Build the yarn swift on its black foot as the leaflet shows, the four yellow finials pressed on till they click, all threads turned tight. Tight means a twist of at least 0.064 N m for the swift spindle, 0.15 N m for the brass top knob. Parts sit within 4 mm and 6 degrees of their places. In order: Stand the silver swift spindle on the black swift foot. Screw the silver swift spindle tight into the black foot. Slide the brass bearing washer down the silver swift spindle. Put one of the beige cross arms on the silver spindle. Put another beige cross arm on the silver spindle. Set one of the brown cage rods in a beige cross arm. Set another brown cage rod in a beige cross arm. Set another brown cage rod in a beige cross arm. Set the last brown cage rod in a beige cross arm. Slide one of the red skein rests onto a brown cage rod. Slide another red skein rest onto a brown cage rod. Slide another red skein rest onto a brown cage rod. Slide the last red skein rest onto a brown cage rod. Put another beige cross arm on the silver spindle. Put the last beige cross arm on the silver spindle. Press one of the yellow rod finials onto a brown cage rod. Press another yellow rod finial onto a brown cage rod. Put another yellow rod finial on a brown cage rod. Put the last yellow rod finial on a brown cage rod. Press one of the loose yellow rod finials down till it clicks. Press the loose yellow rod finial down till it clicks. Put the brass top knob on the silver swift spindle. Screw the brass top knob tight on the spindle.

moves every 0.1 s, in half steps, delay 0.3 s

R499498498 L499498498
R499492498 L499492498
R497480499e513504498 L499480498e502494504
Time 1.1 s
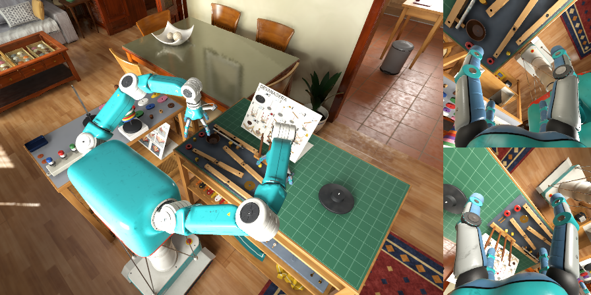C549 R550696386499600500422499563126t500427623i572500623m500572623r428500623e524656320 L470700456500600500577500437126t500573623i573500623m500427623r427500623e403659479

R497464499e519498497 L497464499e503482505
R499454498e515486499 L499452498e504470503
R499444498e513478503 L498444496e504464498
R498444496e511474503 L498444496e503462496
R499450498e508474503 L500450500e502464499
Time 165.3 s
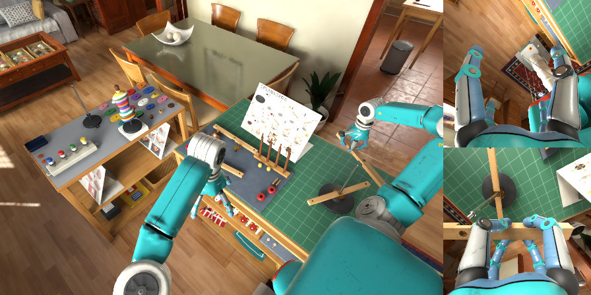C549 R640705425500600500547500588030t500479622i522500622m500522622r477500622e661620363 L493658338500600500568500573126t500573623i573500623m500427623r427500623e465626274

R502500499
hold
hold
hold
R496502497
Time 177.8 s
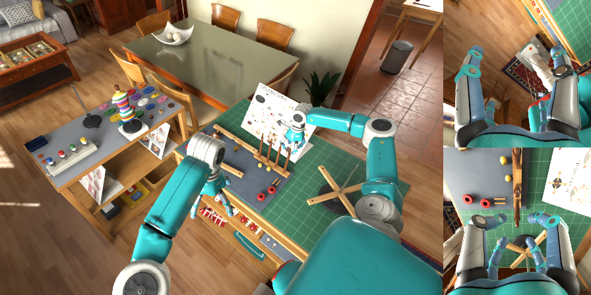C549 R583725442500600499600500503050t500468623i532500623m500532623r469500623e636656396 L493658338500600500568500573126t500573623i573500623m500427623r427500623e465626274

hold
R502502499
hold
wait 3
R502500499
hold
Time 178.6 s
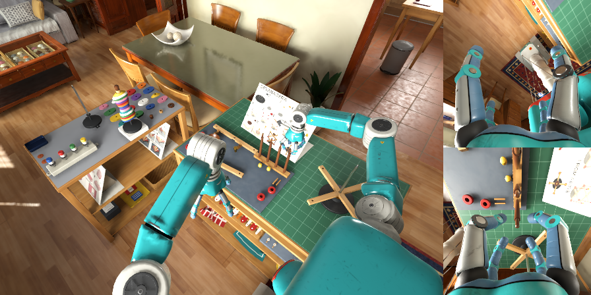C549 R583725442500600499600500504050t500468623i532500623m500532623r469500623e636656396 L493658338500600500568500573126t500573623i573500623m500427623r427500623e465626274

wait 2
Rt500505500i495500500m500496500r505500500
hold
Rt500505500i495500500m500496500r505500500
Rt500504500i495500500m500496500r505500500
Rt500501500i499500500m500498500r501500500
Rt500506498i492500497m500492498r509500497
Rt500501500i498500500m500498500r501500500
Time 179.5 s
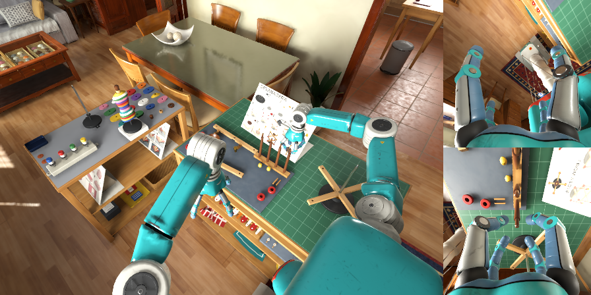C549 R583725442500600499600500504038t500475623i525500623m500527623r475500623e636656396 L493658338500600500568500573126t500573623i573500623m500427623r427500623e465626274

Rt500504499i494500499m500495499r506500498
Rt500499501i502500501m500501501r498500501
Ri502500501r498500501
R502510499502502499500
R500526500t500499500
R498538501
R499538503
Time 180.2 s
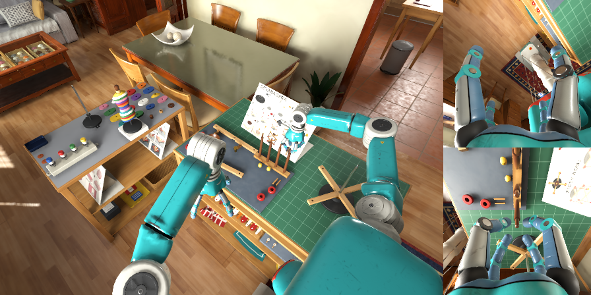C549 R583725442500600499600500504032t500477623i522500623m500523623r478500623e636656396 L493658338500600500568500573126t500573623i573500623m500427623r427500623e465626274

R500534500501502502500
R502530499
R502526499
R502522499
R500516500
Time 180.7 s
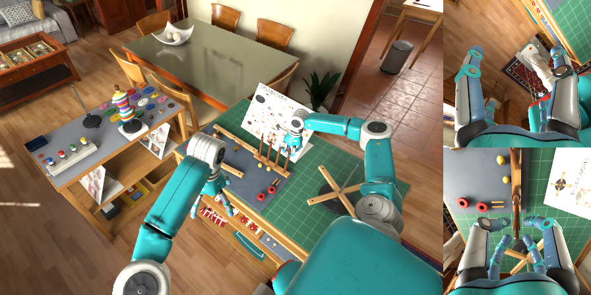C549 R582734442500600500600500502034t500476623i523500623m500523623r477500623e635660396 L493658338500600500568500573126t500573623i573500623m500427623r427500623e465626274

R500510500
R501506497
hold
R502502499
hold
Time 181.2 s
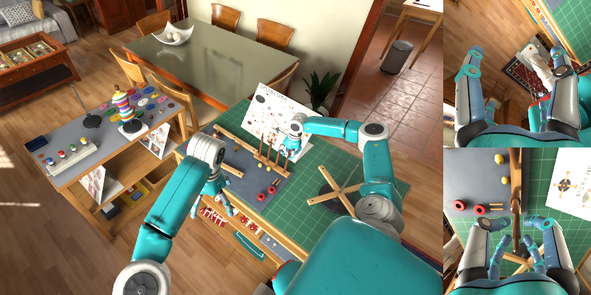C549 R582738442500600500600500502034t500476623i523500623m500523623r477500623e634662397 L493658338500600500568500573126t500573623i573500623m500427623r427500623e465626274

hold
Rt500505500i495500500m500496500r505500500
hold
Rt500505500i495500500m500495500r505500500
Rt500505500i495500500m500495500r505500500
Rt500505500i495500500m500495500r505500500
Rt500505500i495500500m500495500r506500500
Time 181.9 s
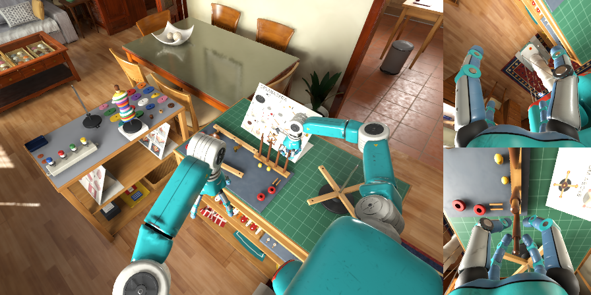C549 R582738442500600501600500502027t500481623i520500623m500520623r480500623e634662397 L493658338500600500568500573126t500573623i573500623m500427623r427500623e465626274

Rt500505500i494500500m500495500r506500500
Rt500505500i494500500m500495500r506500500
Rt500505500i494500500m500495500r506500500
Rt500502499i495500498m500496498r505500498
Rt500507495i488500492m500488493r513500492
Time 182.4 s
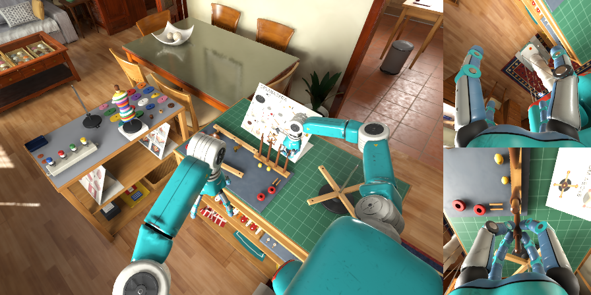C549 R582738442500600500600500502014t500487623i514500624m500514623r487500624e634662397 L493658338500600500568500573126t500573623i573500623m500427623r427500623e465626274

Rt500512492i481500487m500482488r519500487
R502490499t500513492i480500487m500481488r520500487
R502466499500498500500
R514452497500490500500t500512493
R538456494500478500500
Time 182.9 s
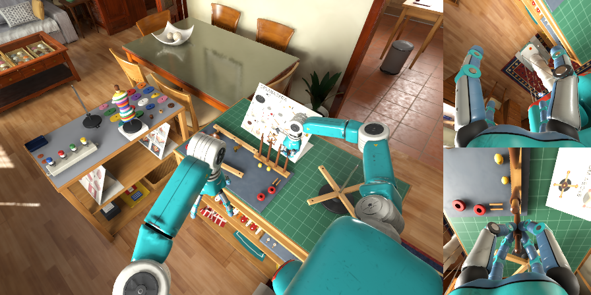C549 R582737442500600500600500502008t500490622i511500623m500512622r489500623e634662397 L493658338500600500568500573126t500573623i573500623m500427623r427500623e465626274

R564466494500464500500
R587474494499452498500
R597478493499444498500
R601478491500440500500
R601478491500438500500
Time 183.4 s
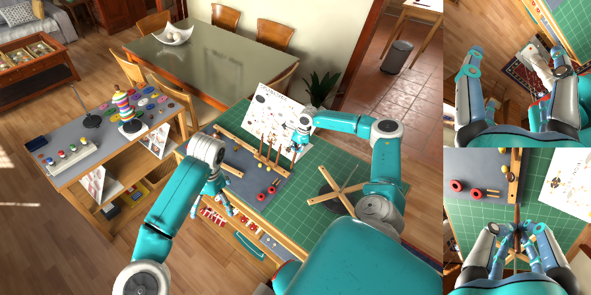C549 R592727442500600500597500522008t500490622i511500623m500512622r489500623e641655394 L493658338500600500568500573126t500573623i573500623m500427623r427500623e465626274

R604478492500438500500
R599480492499442498500
R596482494499444498500
R576496495500454500500
R547520496500472500500
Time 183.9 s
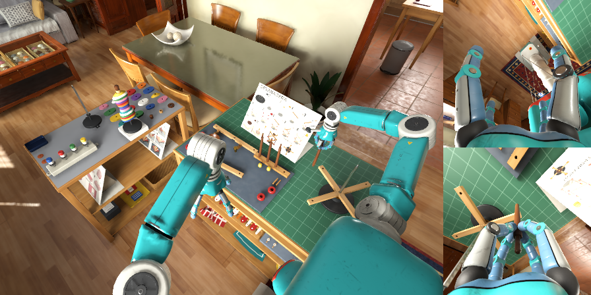C549 R622720440500600500567500574008t500490622i511500623m500512622r489500623e656640381 L493658338500600500568500573126t500573623i573500623m500427623r427500623e465626274

R523528497499486498500
R508516498499494498500
R502504499502498499500
hold
hold
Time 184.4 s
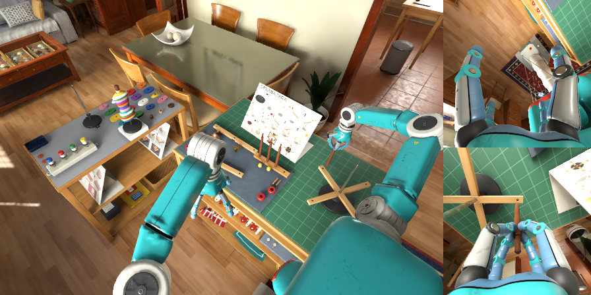C549 R634723439500600500546500589008t500490622i511500623m500512622r489500623e657637379 L493658338500600500568500573126t500573623i573500623m500427623r427500623e465626274

hold
hold
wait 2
R497502499501500502500
R495506498499500503500
R494506496499500503500
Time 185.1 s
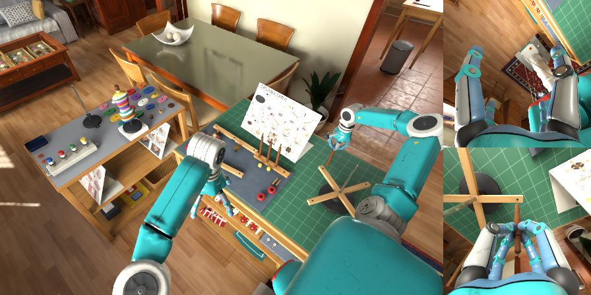C549 R634723439500600501546499589008t500490622i511500623m500512622r489500623e658637379 L493658338500600500568500573126t500573623i573500623m500427623r427500623e465626274

R494506496
R494506496501500502500
R494506496
R496506497499500503500
hold
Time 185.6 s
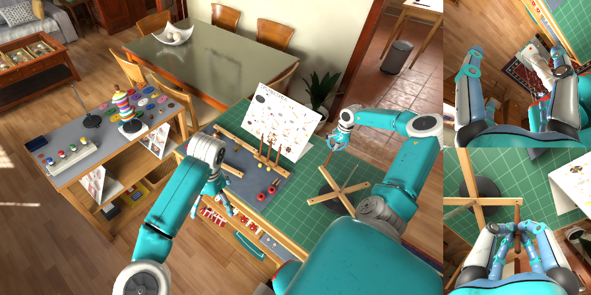C549 R632724439499600501546500589008t500490622i511500623m500512622r489500623e657637379 L493658338500600500568500573126t500573623i573500623m500427623r427500623e465626274

R502504499
R501506497
R499506498
R500506500
R502508499
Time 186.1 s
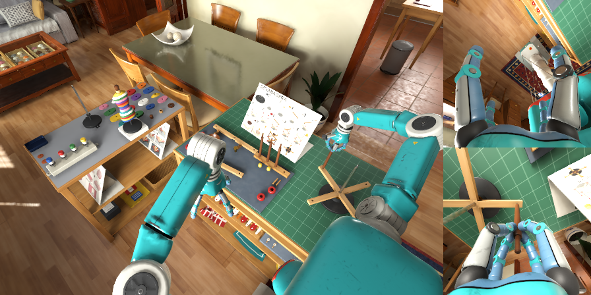C549 R632724439497600500546501589008t500490622i511500623m500512622r489500623e657638379 L493658338500600500568500573126t500573623i573500623m500427623r427500623e465626274

R502510499
R502510499
R502512499m500483490
R501512497
R501512497
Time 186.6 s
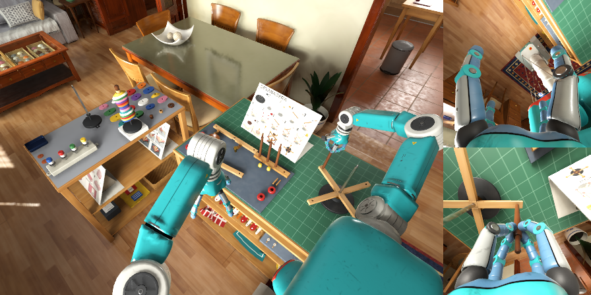C549 R631726439497600500546501589008t500490622i511500623m500512622r489500623e657639380 L493658338500600500568500573126t500573623i573500623m500427623r427500623e465626274

R500512500
R500510500
hold
R501504497
hold
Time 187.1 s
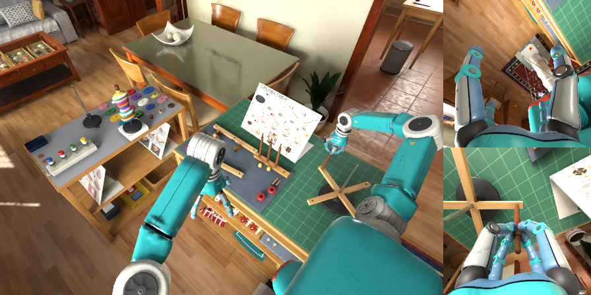C549 R631729439497600500546501589008t500490622i511500623m500512622r489500623e657640380 L493658338500600500568500573126t500573623i573500623m500427623r427500623e465626274

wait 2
R500496500t500506497i490500495m500491496r511500495
R500490500t500499500i499500500m500499500r501500500
Rt500498500i501500500m500501500r499500500
R502500499i502500500m500502500r498500500
Ri501500499m500501499r499500499
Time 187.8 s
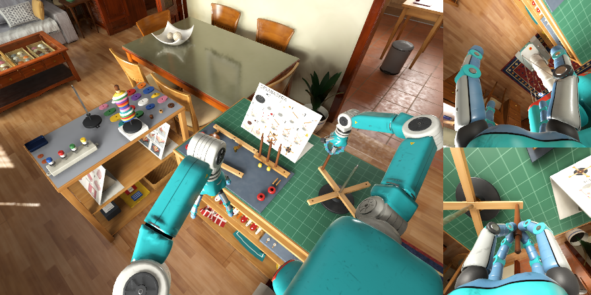C549 R631729438497600500546501589009t500490622i511500623m500512623r489500623e657640380 L493658338500600500568500573126t500573623i573500623m500427623r427500623e465626274

hold
hold
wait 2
Rt500491500i508500500m500508500r491500500
Rt500489500i510500500m500510500r489500500
Rm500508500r491500500
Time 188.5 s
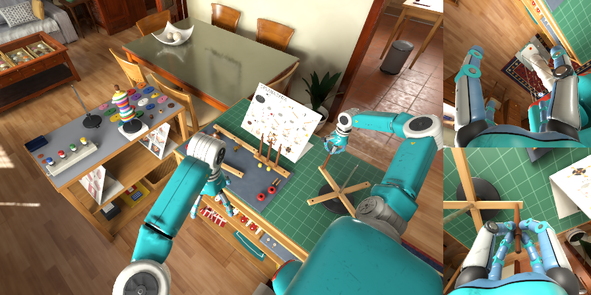C549 R631728439497600500546501589013t500488623i514500623m500514623r487500623e657640380 L493658338500600500568500573126t500573623i573500623m500427623r427500623e465626274

hold
hold
hold
R501488497m500500501
R501462497
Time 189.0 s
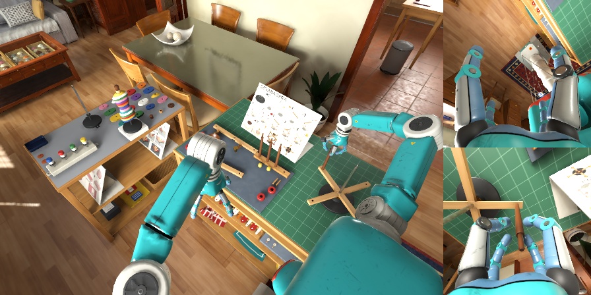C549 R631728439497600500546501589033t500477623i523500623m500523622r477500623e657640380 L493658338500600500568500573126t500573623i573500623m500427623r427500623e465626274

R502438499
R502426499
R481436503500510500500
R446466512500528500500
R413494520499544498500
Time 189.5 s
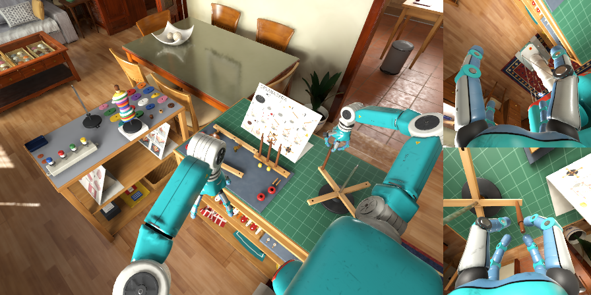C549 R632718438497600500546501589033t500477623i524500623m500523623r477500623e658636378 L493658338500600500568500573126t500573623i573500623m500427623r427500623e465626274

R398510525499554498500
R389518525498558501500e454560555
R388520524498558501500e442558554
R388520524500558500500e433550550
R388522524500560500500
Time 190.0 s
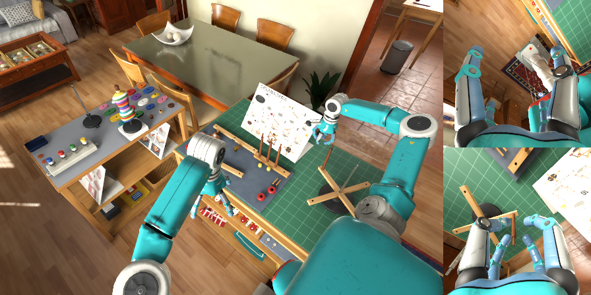C549 R612713443498600500574501567033t500477623i524500623m500523623r477500623e654641383 L493658338500600500568500573126t500573623i573500623m500427623r427500623e465626274

R391520524500558500500
R398520521500554500500
R422526515500542500500
R454538508500524500500
R482534505502510499500
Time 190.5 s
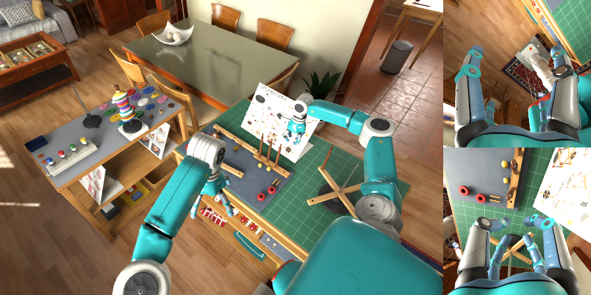C549 R579719450499600500599501514033t500477623i524500623m500523623r477500623e629658398 L493658338500600500568500573126t500573623i573500623m500427623r427500623e465626274

R496518500
R502504499501502502500
hold
R502500499
hold
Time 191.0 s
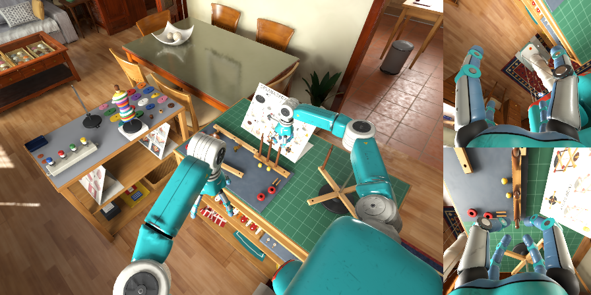C549 R572725451500600500600500503033t500477623i524500623m500523623r477500623e622662400 L493658338500600500568500573126t500573623i573500623m500427623r427500623e465626274

hold
R503520496500498500500
R503538496
R505544497
R505542497
R503536496501500497500
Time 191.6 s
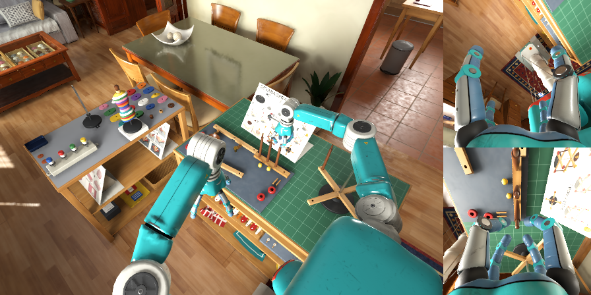C549 R572726451499600500600501503033t500477623i524500623m500523623r477500623e623663400 L493658338500600500568500573126t500573623i573500623m500427623r427500623e465626274

R502532499
R502526499500500500500
R501520497
R501514497
R502510499
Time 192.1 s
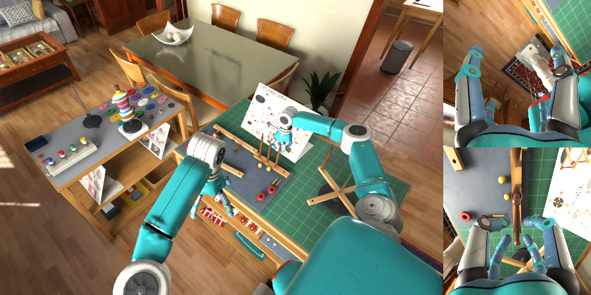C549 R573736451501600500600499503033t500477623i524500623m500523623r477500623e622667400 L493658338500600500568500573126t500573623i573500623m500427623r427500623e465626274

R502506499
hold
hold
hold
Rt500504501i496500500m500494500r505500500
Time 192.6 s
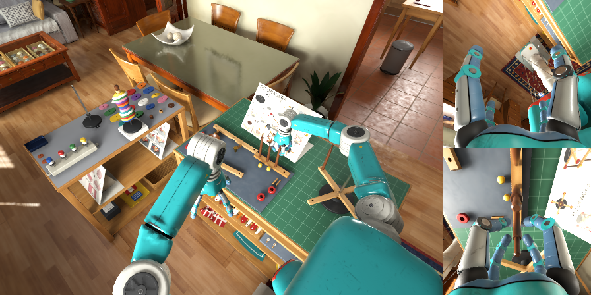C549 R573740451500600500600500503033t500477623i524500623m500523623r477500623e621669400 L493658338500600500568500573126t500573623i573500623m500427623r427500623e465626274

hold
Rt500504500i495500500m500494500r505500500
Rt500506500i495500500m500494500r505500500
Ri495500500m500494500r505500500
Rt500505500i495500500m500494499r505500500
Rt500505500i495500500m500494499r505500500
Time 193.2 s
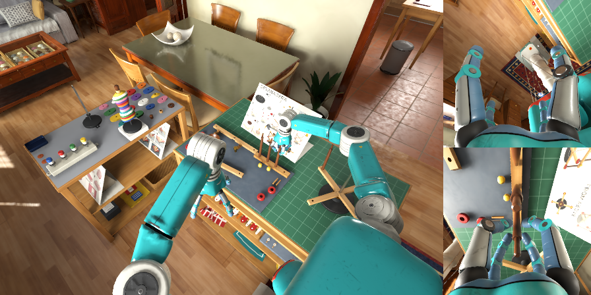C549 R573740451500600500600500503023t500481623i520500623m500518624r481500623e621669400 L493658338500600500568500573126t500573623i573500623m500427623r427500623e465626274

Rt500505500i495500500m500494500r506500500
Rt500501500i495500500m500499500r506500500
Rt500500499i499500499m500500499r506500499
Rt500506497i494500497m500492496r506500497
Rt500512494i487500492m500485492r512500492
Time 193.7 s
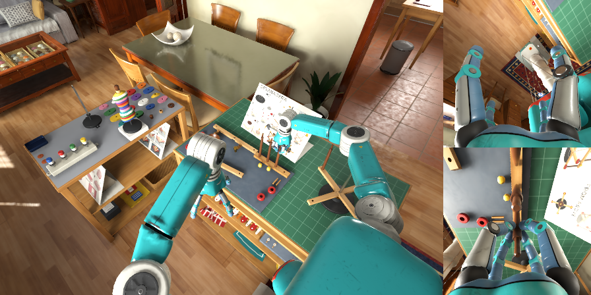C549 R573740451500600500600500503011t500487624i513500624m500512624r488500624e621669400 L493658338500600500568500573126t500573623i573500623m500427623r427500623e465626274

Rt500515492i480500488m500478488r518500488
Rt500515492i479500488m500479487r519500488
R502488499i480500488
R501466497
R508452485500502500500
R521456462500508500500
R537466436500516500500
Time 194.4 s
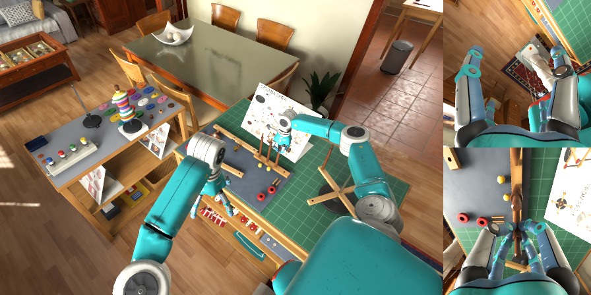C549 R573739451500600500600500503008t500489623i512500623m500510623r490500623e621669400 L493658338500600500568500573126t500573623i573500623m500427623r427500623e465626274

R548476414501520502500
R553478403501522502500
R555480397498524501500
R555480397498524501500
R556480399498524501500
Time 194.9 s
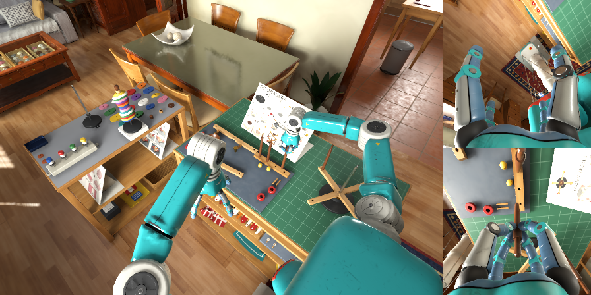C549 R580728438500600501600500493008t500489623i512500623m500510623r490500623e637658396 L493658338500600500568500573126t500573623i573500623m500427623r427500623e465626274

R555480397498524501500
R555480397498524501500
R554482400497524499500
R551484406497522499500
R541500427498518501500e519454445
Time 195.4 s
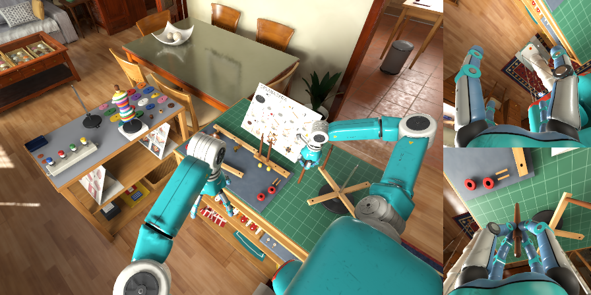C549 R595722411500600501596500470008t500489623i512500623m500510623r490500623e655640382 L493658338500600500568500573126t500573623i573500623m500427623r427500623e465626274

R526522455498510501500
R511526478498504501500
R504516494
hold
Rm501479487
